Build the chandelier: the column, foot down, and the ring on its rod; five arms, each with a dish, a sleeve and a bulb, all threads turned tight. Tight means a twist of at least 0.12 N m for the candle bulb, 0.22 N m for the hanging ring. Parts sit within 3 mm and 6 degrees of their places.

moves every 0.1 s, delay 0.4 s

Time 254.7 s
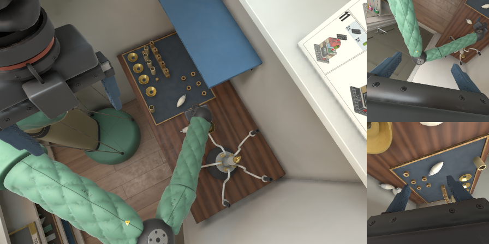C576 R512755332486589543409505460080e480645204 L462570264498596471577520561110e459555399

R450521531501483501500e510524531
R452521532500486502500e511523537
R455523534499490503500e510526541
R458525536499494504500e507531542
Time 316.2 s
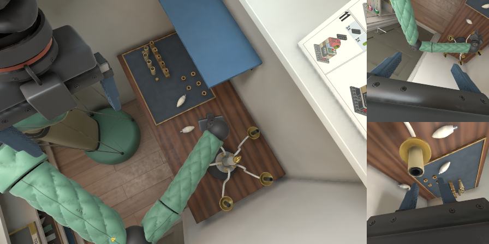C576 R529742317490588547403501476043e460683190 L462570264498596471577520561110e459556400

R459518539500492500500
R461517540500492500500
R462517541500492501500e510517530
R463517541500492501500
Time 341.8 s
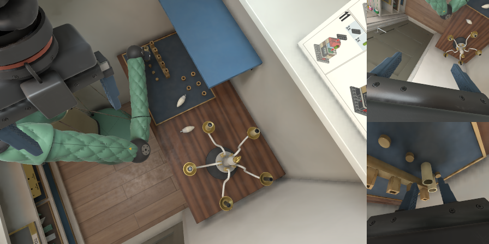C576 R444780424506587549401500511044e448739272 L462570264498596471577520561110e459556398

R500519512e498501511
R500517511e497502510
R499515509e497503509
R499508504e499501505
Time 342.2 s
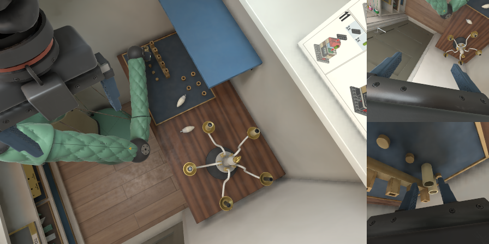C576 R445785426505587549401500511044e447740274 L462570264498596471577520561110e459556398

R499501501
hold
R499498500500500500480
hold
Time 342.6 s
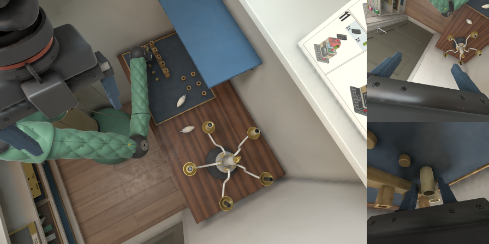C576 R445791430505587549401500511044e446741277 L462570264498596471577520561110e459556398

hold
hold
hold
hold
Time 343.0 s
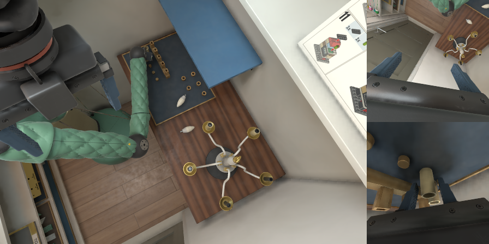C576 R445791430505587549401500511029e446741278 L462570264498596471577520561110e459556398

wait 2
R499489499500501500500
R501479496500502500500
R508476484499505501500
R514476470498508503500
R519477457497511504500
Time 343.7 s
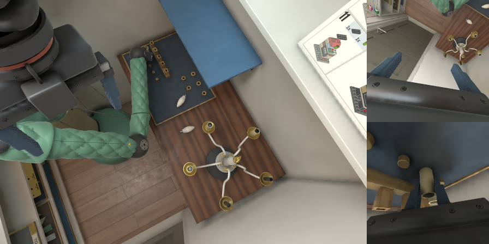C576 R445789430506587550401500512028e446741277 L462570264498596471577520561110e459556398

R520480450497512503500e506493460
R521482448497513503500e505492457
R522482446497514503500
R521484447497514504500
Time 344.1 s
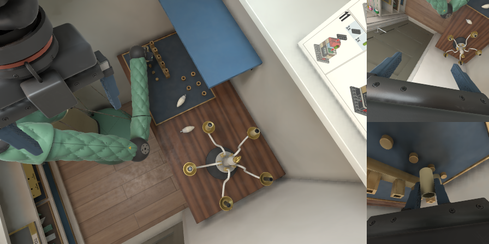C576 R451779417508588546403497523028e448739267 L462570264498596471577520561110e459556398

R522485449497514503500
R523485449497515503500
R523485448497516503500e498488460
R524485448497516502500
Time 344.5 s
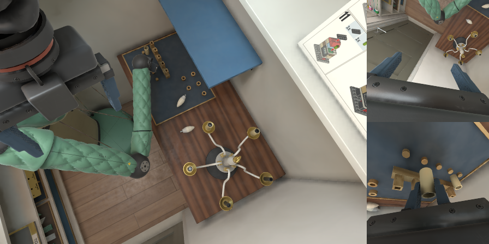C576 R460772396512590541409494540028e448737247 L463570264498596471577520561110e459556398

R525484448497516502500
R524485449497517502500
R525485449497517502500
R526485448498517501500e494484464
